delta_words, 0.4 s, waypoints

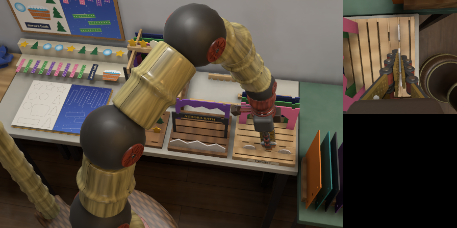R 240 1098 681, 20 98 -3, -18 1 -98, 2. Base. Camera 1172, -5 81 59, 100 6 0

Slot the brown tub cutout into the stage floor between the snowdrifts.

R left 2 down 11 away 1 close 2 B500500500
